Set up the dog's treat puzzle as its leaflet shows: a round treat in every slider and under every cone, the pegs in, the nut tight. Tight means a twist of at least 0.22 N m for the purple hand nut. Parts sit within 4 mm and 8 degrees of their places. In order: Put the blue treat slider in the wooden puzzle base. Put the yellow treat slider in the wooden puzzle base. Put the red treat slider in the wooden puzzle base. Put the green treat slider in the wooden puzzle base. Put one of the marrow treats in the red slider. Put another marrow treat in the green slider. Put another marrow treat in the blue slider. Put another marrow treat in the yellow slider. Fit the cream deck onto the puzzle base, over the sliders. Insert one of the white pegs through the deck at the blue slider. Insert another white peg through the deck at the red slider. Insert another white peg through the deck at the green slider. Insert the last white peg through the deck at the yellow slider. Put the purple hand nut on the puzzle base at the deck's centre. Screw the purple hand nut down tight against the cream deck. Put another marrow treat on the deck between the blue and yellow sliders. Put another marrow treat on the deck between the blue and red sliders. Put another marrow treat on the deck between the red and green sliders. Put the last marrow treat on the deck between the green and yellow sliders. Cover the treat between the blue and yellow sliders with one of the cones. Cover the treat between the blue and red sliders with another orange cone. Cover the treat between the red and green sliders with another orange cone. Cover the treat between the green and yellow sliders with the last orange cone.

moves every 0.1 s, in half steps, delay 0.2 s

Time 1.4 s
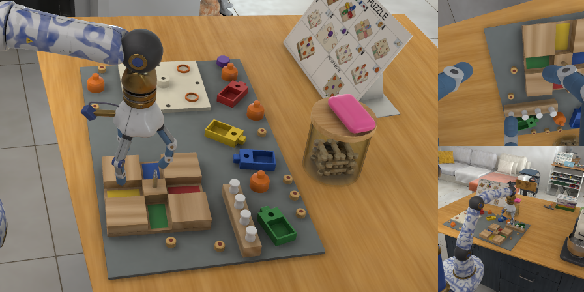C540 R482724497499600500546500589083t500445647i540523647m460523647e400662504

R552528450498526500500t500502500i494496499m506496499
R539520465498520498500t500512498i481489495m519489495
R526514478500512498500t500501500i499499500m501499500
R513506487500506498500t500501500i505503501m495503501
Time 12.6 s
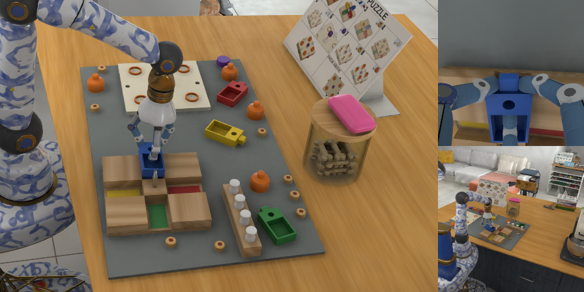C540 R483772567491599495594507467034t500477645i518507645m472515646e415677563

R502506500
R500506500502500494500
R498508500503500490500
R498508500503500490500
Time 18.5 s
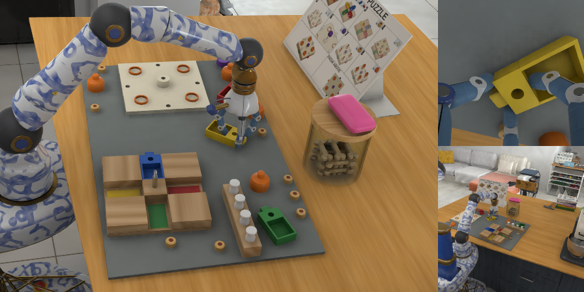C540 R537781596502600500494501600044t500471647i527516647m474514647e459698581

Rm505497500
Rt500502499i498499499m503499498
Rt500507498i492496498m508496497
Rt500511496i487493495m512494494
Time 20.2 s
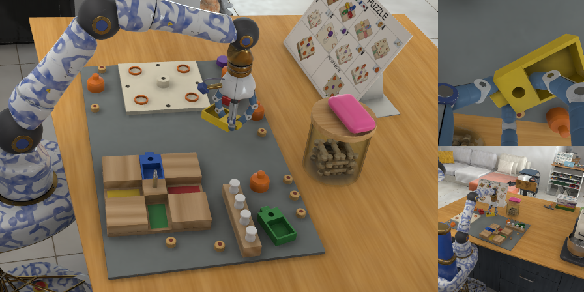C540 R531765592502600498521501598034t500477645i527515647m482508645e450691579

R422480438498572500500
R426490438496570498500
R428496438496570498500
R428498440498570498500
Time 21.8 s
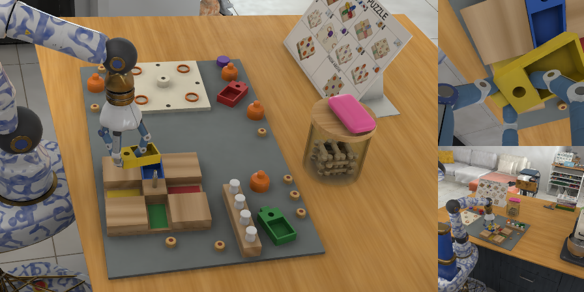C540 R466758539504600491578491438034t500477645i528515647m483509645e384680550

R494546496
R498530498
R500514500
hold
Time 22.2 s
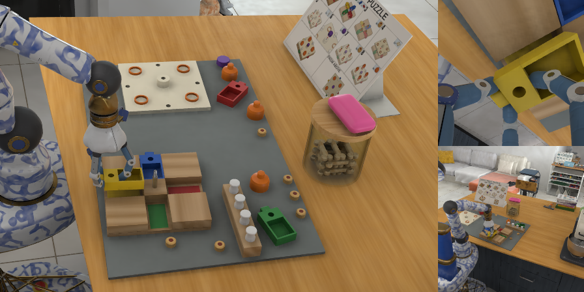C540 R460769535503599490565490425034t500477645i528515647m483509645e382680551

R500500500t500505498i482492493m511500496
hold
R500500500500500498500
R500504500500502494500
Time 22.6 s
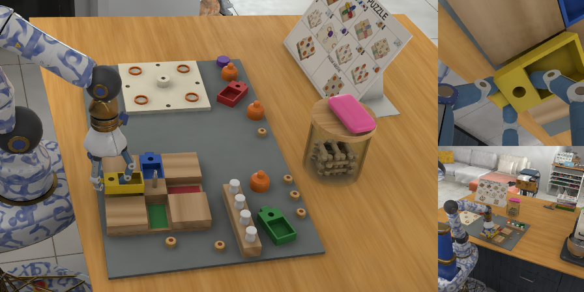C540 R460771535503599489565490425034t500477645i528515647m483509645e383680552

R496508502503504492500
R496508502503504492500
R498508500
R502506500
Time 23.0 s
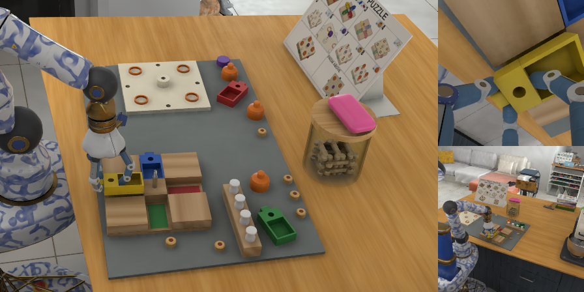C540 R460772535506599490564488424034t500477645i528515647m483509645e381681551

R500506502
R500506502504498502500m510500497
R500508498510500503500
R502510496512500501500
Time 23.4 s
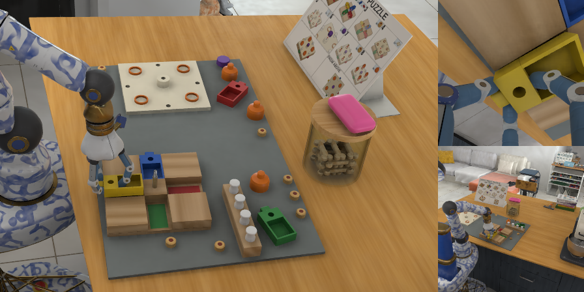C540 R460774535508599490563488423034t500477645i528515647m483509645e380681551

R500510498508500501500
R500510498506500500500
R502510498506500500500
R502510498
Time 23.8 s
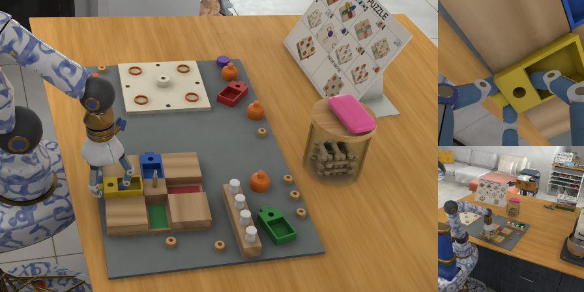C540 R460776535506600497563494423034t500477645i528516647m482509645e383680551

R502510498502500502500
R502510500t501504499i482492493
R502506500
R500502500
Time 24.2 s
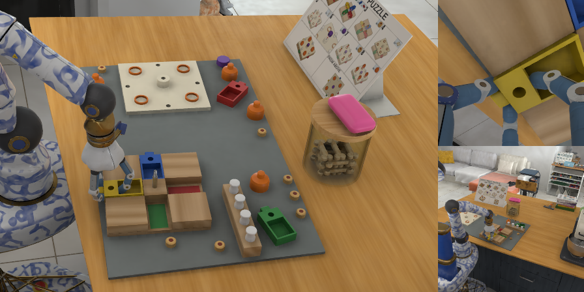C540 R460778534506600500564497423034t500477645i528516647m482509645e386680551

Rt500507497i484491494m511495495
hold
hold
R500500500t500504499i491495498m506498498
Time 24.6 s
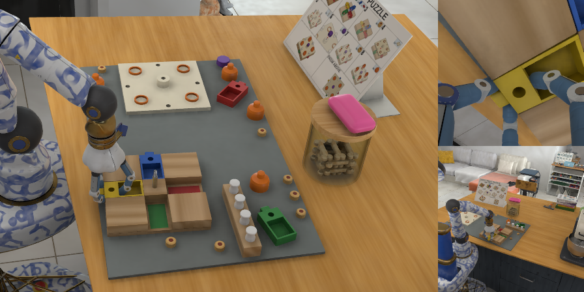C540 R461779534505600500564497423034t500477645i528515647m482509645e387679551

R500502500t500501500i499500500m501500500
Rt500499500i500501500m499501500
Rt500498500i501501500m498501500
Rt500498500i501501500m498502500
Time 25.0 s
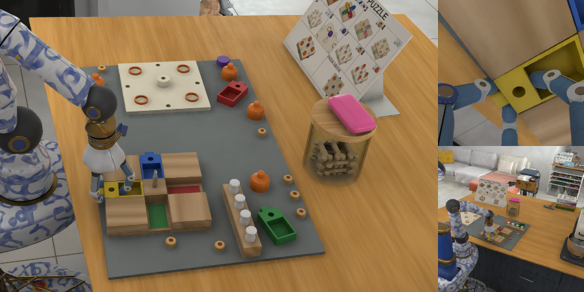C540 R461779534505600500564497423035t500477645i529515647m482508645e387679551

Rt500497500i502501500m498502500
Rt500490500i507504499m489508500
R500498500t500483501i513508499m485510501
R500484500t500484501i513508499m484510501
R502466504i506504500m490507501
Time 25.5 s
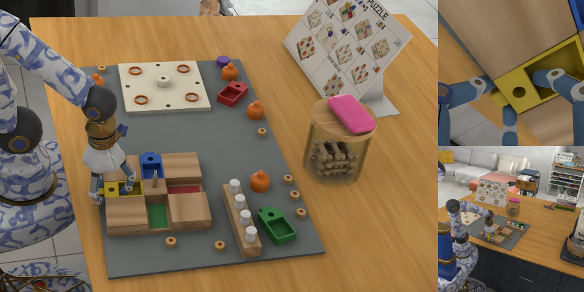C540 R461779534505600500563497423049t500469646i534519647m475513645e387679551

R514454521i499500500
R531452544502502500500t500499500i496498500e502502494
R547468568i496498500
R556488582502502500500
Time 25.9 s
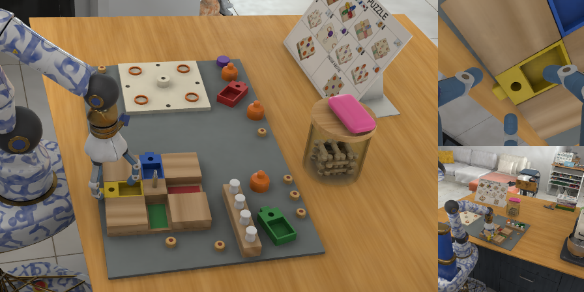C540 R463772538506600500563497423074t500456646i541524646m463521647e384680551

R559500591502502500500
R559502593504502500500
R559500593504504498500
R561500593504504498500
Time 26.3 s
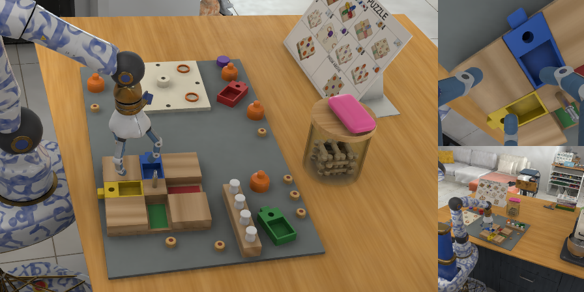C540 R474769555505600501562498421072t500456646i538522646m462522647e393678553

R561502595504504498500
R561502593504504498500
R561500593504504498500
R561500593504504498500
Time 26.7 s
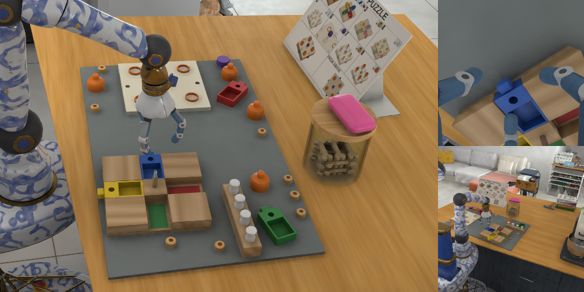C540 R487769575505600502559499420072t500456646i538522646m462522647e408677560

R561502591504504498500
R561502591504504498500
R561500593504504498500
R561500593504504498500
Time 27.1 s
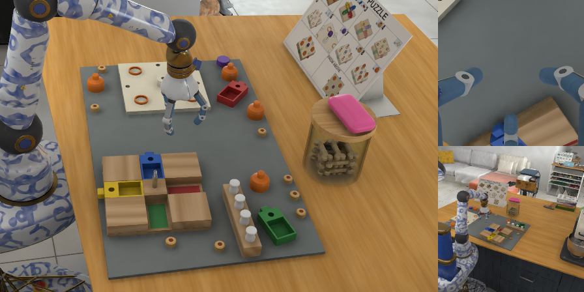C540 R501769595505600504557500418072t500456646i538522646m462522647e422679569

R561502591504504498500
R561502591504504498500
R563502593504504498500
R563502593
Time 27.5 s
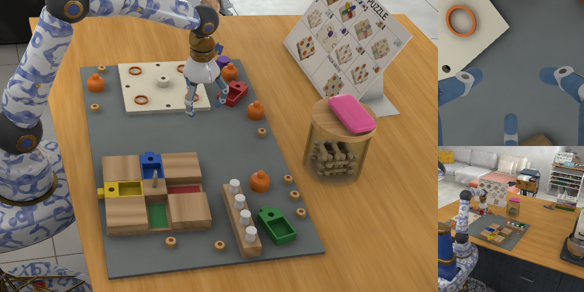C540 R513768615505600506554502416072t500456646i538522646m462522647e436684580

R561502593504502498500
R561502591504504498500
R560502587
R558504583502502498500
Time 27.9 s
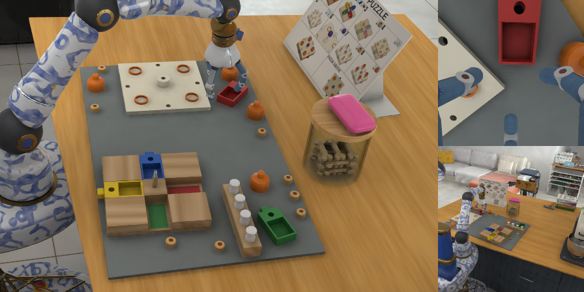C540 R526768634505600507552504415072t500456646i538522646m462522647e449695592

R547512570502502498500
R536522553502502498500
R522524530
R511524513
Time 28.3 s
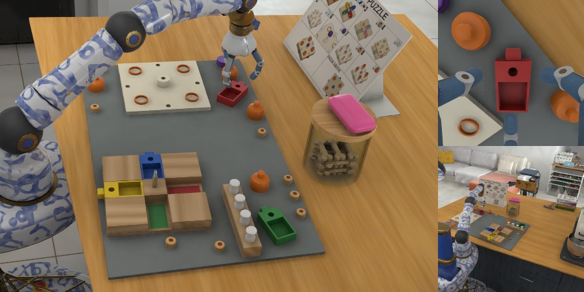C540 R537770651505600508551504414072t500456646i538522646m462522647e463714603

hold
R502504500
hold
hold
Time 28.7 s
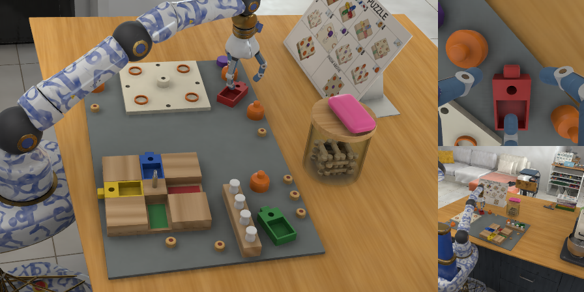C540 R539773653506599508551504414072t500456646i538522646m462522647e467722605

R502510500502500500500t500503500i498499500m503499500
R502520498t500505500i496498500m504498500
R502526498502502500500t500505500i496498500m504497500
R500524500t500505500i496498500m504497500
R500520500t500505500i496498500m505497500
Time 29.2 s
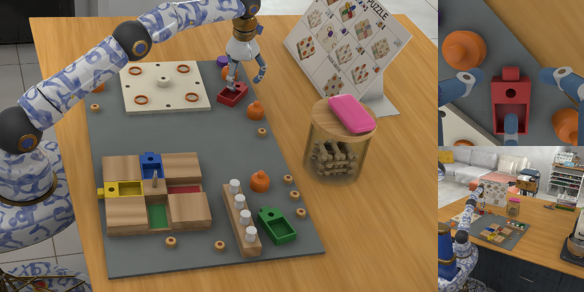C540 R539776653506599509551505414068t500459647i537521646m464521647e467721605

R500514500t500505500i496498500m505498500
Rt500505500i496498500m505498500
Rt500505500i496498500m505497500
Rt500505500i496498500m504497500
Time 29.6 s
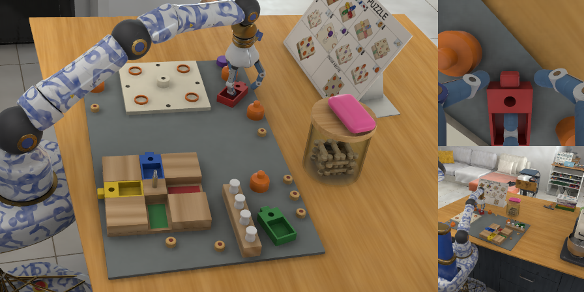C540 R540780653506599510550505413056t500465647i532519646m470518647e466721605

Rt500505500i496498500m500499500
Rt500505500i496498500
Rt500499500i496497500m499500500
Ri496497500
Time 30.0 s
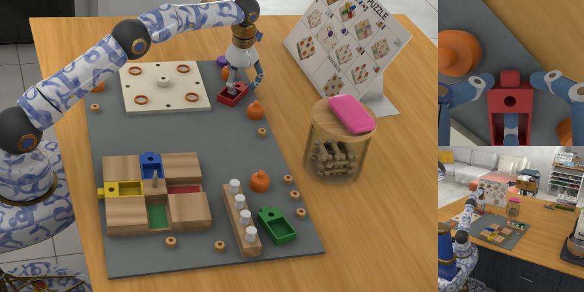C540 R539780653506599510550505413046t500470647i528516646m473516647e466721605

Rt500498500i496497500
Rt500504499i497499499m504498499
Rt500509498i492496497m509495497
Rt500513496i488494495m514492495
Ri487494494m515492494
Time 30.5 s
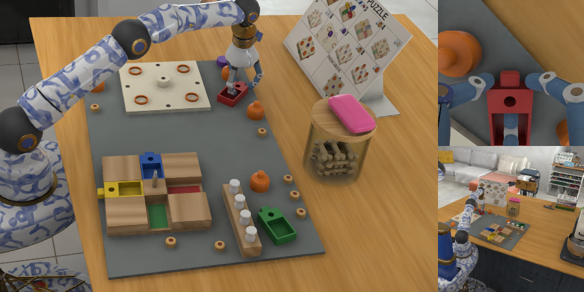C540 R540780653506599510550505414044t500470647i524513647m472516647e466721605

Rt500511496i489495495m515491494
hold
Rt500509497
hold
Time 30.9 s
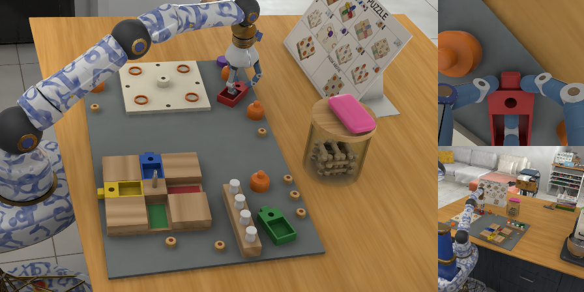C540 R539780653506599510550505413035t500476646i520509644m474516646e466721605

R500498498
R500482498
R498464494500502500500
R494444473500508500500t500506498i492501498m513491496
R490432449498514500500t500504498i494502499m510493496
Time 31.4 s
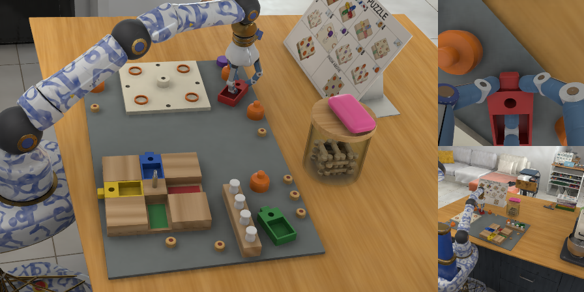C540 R539778653506599510550505413034t500477645i520508644m474516646e466720605

R482442422496516502500t500505498i493501498m513491495
R477464402496520502500t500504498i494501498
R474482392496522500500t500505498i492500498m514491495
R474492390496524500500t500507498i491499497m516490494
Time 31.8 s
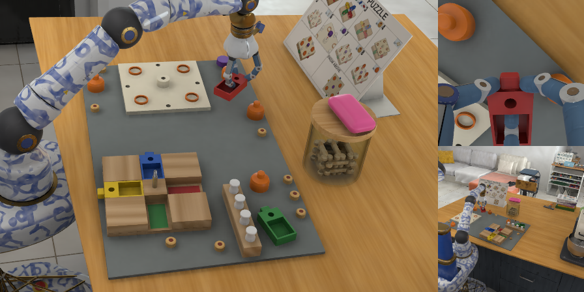C540 R537766640507599508541504409035t500477645i519509644m473516647e462710599

R474498390496526500500i490499497
R476498388494528500500
R474498390494530500500t500507497i490500497
R476500390494530500500
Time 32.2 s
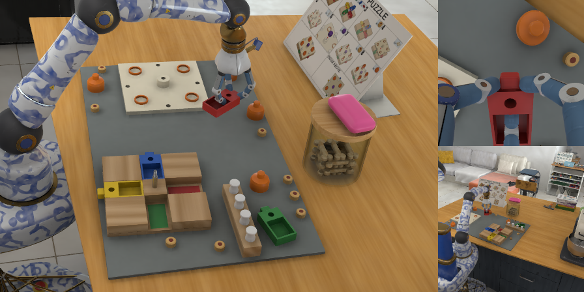C540 R531765616509599505523502403034t500478646i519508644m473516647e451695589

R476500388496528500500
R474498390496528500500
R474498392496528500500
R476498390494528498500
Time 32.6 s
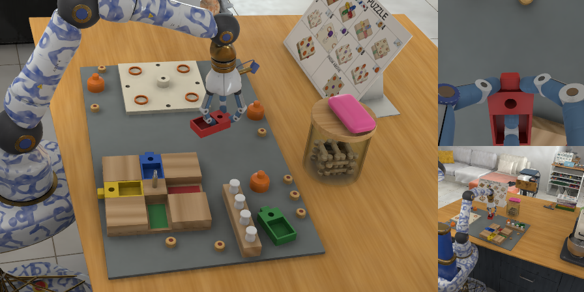C540 R526765592510599500501500400034t500478645i519509644m473517647e442687580

R476498390494526498500
R476498392496524498500
R476500394496522498500
R478502398496518498500t500504499i492501498m515492495
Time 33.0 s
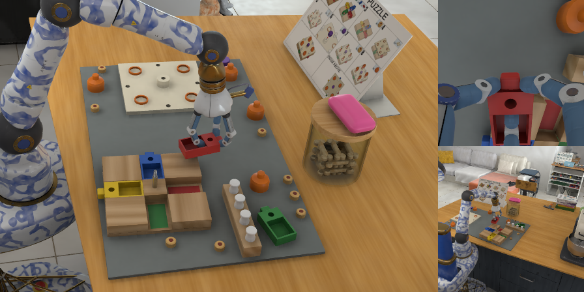C540 R520765569512599496481498402034t500478645i519509644m473517647e435682573

R480508416498514500500t500505498i491501497m516491494
R487516435498510500500i490500496m517490493
R493522461498506500500t500504498i492501497m515491494
R495522484498504500500t500502499i494502499m513493495
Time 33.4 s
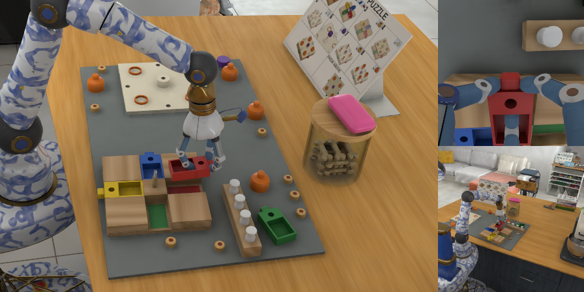C540 R515766549512599493469497405034t500478645i519509644m473517647e431681567

R498512496
R500504500m514492494
hold
hold
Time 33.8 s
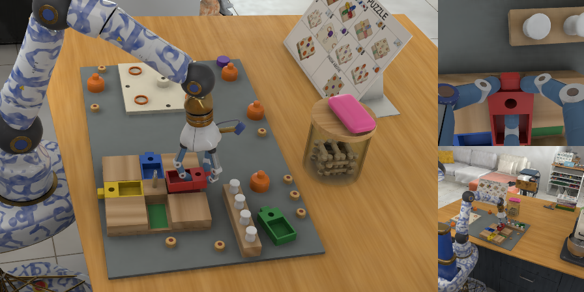C540 R515770545512599492467496406035t500478645i519509645m473517647e432681567

hold
hold
hold
R502498502
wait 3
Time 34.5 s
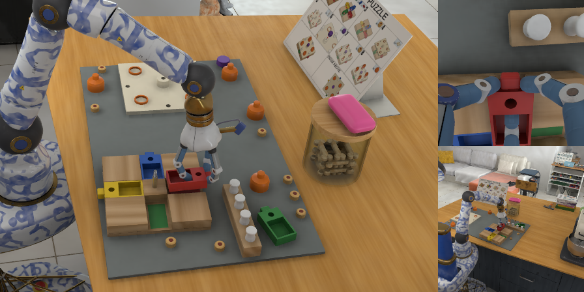C540 R515770545512599492467496406035t500477645i519509645m473517647e432681567

R500502500500502502500
R500506500496504506500
R502508500494504506500
R500508500498502504500
R500506500500502502500
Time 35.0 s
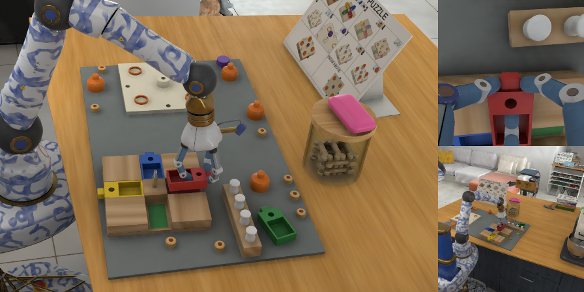C540 R515770545511599490465494406035t500477645i519509645m473517647e433681567

R500506502
R500506504502500500500t500502500i493503498m515493495
R498508500508500501500
R498510498512500503500
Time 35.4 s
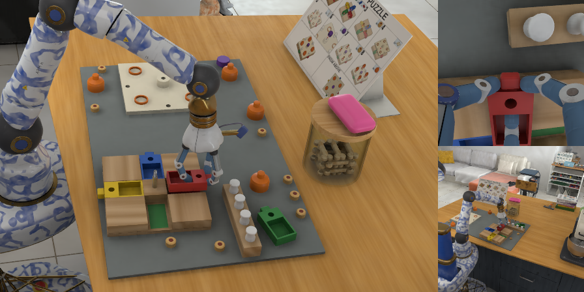C540 R515772545508599489464493407035t500477645i519509645m473517646e435682568

R500510498510500503500
R500510498508500501500
R500510498506500500500
R498512498504500500500
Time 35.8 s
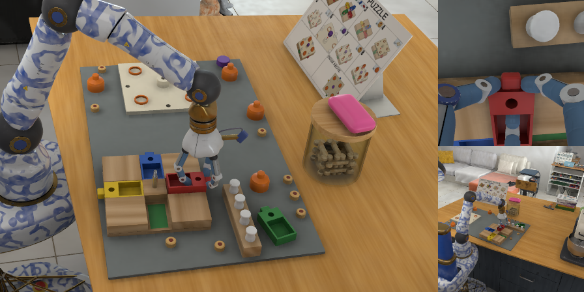C540 R515774545507600495464498407035t500478646i520510645m474518647e437683567

R498512500504500500500
R498510500
R498508500
hold
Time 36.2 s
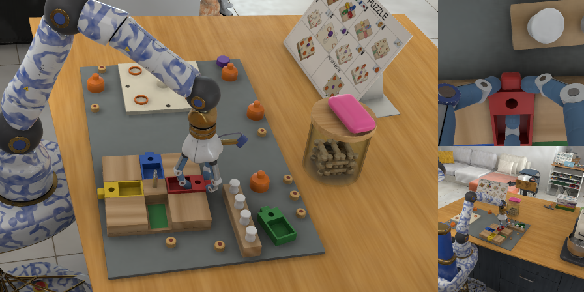C540 R515777545507600499464501407035t500478646i520510645m473518647e438683567

hold
hold
R500500500t500501500i496501499m507495498
R500502500t500499500i499500500m501500500
Ri501501500m499501500
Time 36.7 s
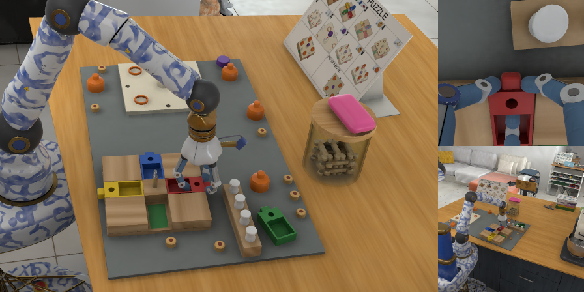C540 R514778545507600499464502407035t500478646i520510645m473518647e438683566

Rt500498500i502501500m499501500
Rt500497500i502502500m499501500
Rt500497500i503502500m498501500
Rt500488501i508506501m492503500
R500498500t500484500i513509501m485506499
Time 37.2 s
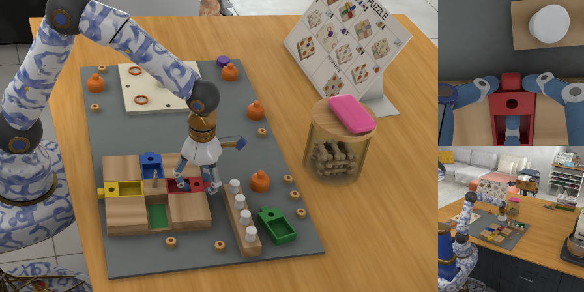C540 R514778545507600499464502407040t500475646i522511645m471519647e438683567

R500484500t500484500i513509501m483507498
R502466498500496500500t500491500i510506501m490504499
R512448495496478502500m499500500
R527440490494456504500m504498501
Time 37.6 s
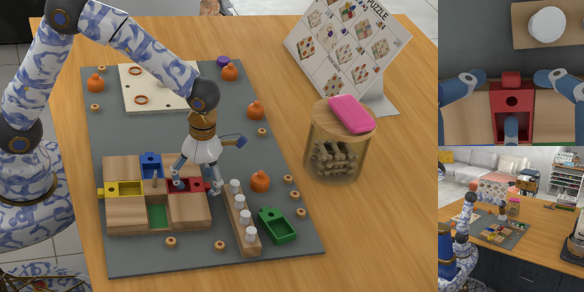C540 R514776545507600499465502406072t500458646i534520646m457525646e438683566

R541450485494442506500m506497501
R552470480491436507500
R556484476491432509500m503498500
R554494478493432508500
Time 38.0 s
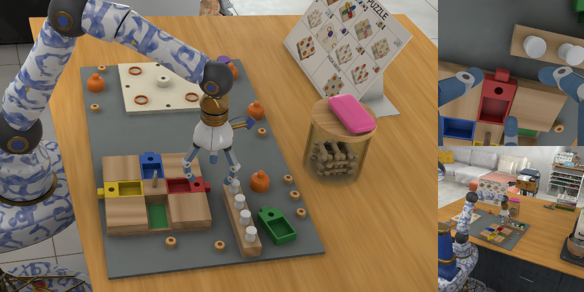C540 R521765542505600496497497400073t500457647i538521647m460523647e440684566

R552498480495434508500
R550500480493434510500
R550500480493432510500
R550500480495432510500
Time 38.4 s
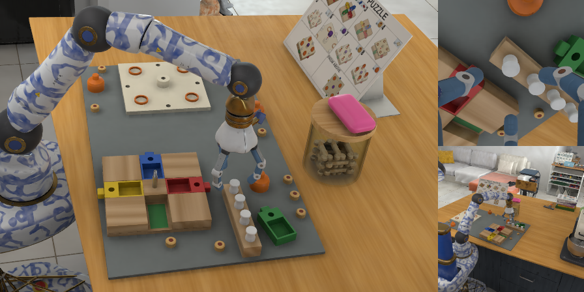C540 R532763538500600492546493411072t500457647i538522647m462522647e452691564

R552502480497434510500
R554506480497434512500
R554514480497436512500
R550520480497442510500
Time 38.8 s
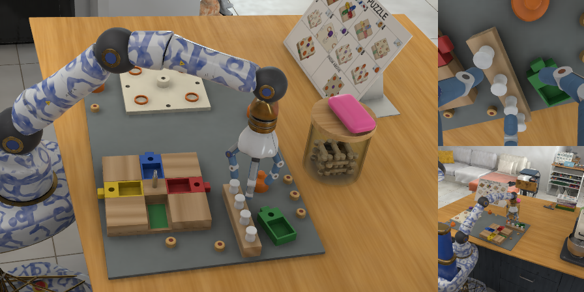C540 R543763533496599488583496445072t500457647i538522647m462522647e464700560

R541530483499450508500
R531536488499458508500
R517534493500472506500
R506524496498484502500
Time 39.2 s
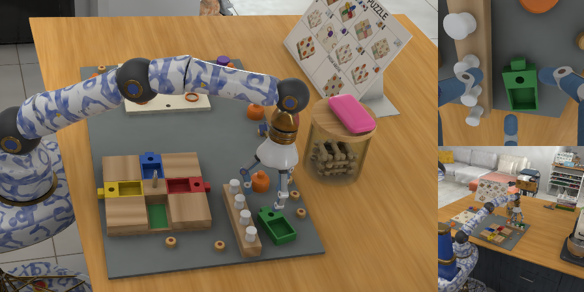C540 R552768529494599485598503483072t500457647i538522647m462522647e476714555

R502512500498492500500
R500502502500498500500
hold
hold
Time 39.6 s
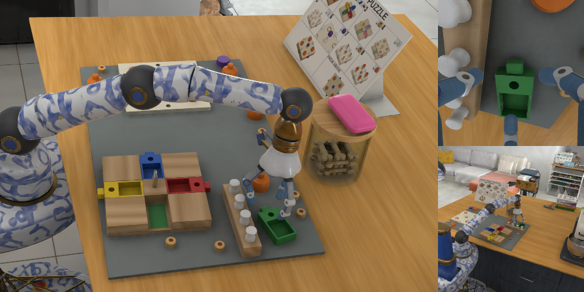C540 R554773528493598483600506494072t500457647i538522647m462522647e478718554

R500500500
R500502500t500503500i497499500m502499500
R500512500t500505500i495498500m504498500
R500522500t500505500m504498500
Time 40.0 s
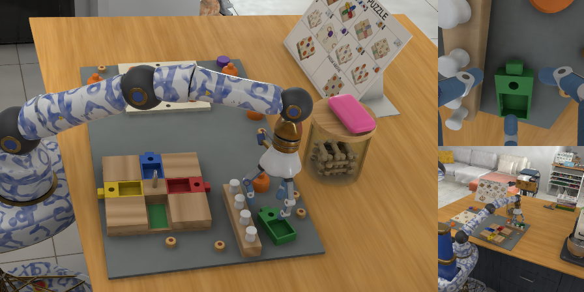C540 R554773528493598483600506494072t500457647i538521647m462522647e478718554

R500530502t500505500i496497500m504498500
R500530502t500505500i496497500m504498500
R500524500500498500500t500505500i496497500m504497500
R500516500t500505500i495497500m504497500
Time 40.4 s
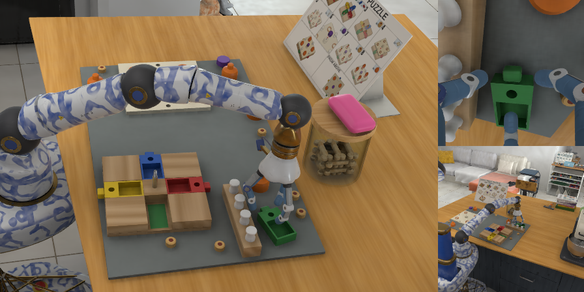C540 R554778529493598483600506494061t500463647i533519647m466520647e478718554

Rt500505500i495498500m504497500
Rt500505500i495498500m505498500
Rt500505500i495497500m505498500
Rt500505500i496497500m505498500
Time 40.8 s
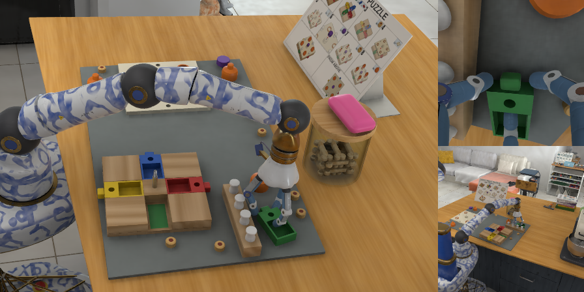C540 R554781529493598483600506495048t500469647i527516647m471517647e478718555

Rt500505500i495497500m500500499
Rt500499500i495497500
Ri495497500
Rt500498500i494497500
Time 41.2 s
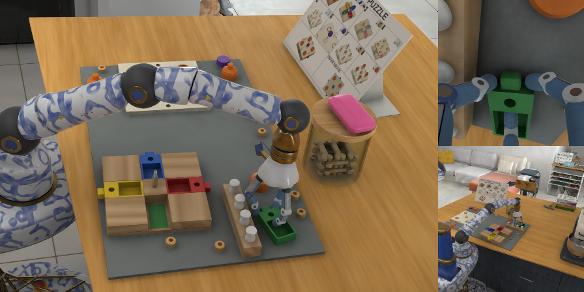C540 R554781529493598483600506495041t500474647i523513647m472516647e478718555

Ri494497499m500501500
Rt500501500i497499499
Rt500505499i493497497m506497499
Rt500509496i489495494m512493496
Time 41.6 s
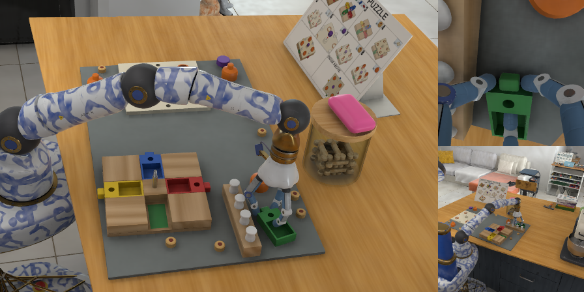C540 R554781529493598483600506495041t500472647i519510647m470517646e478718555

Rt500511496i485493493m515491495
hold
Ri487495494m515493495
Ri488495494
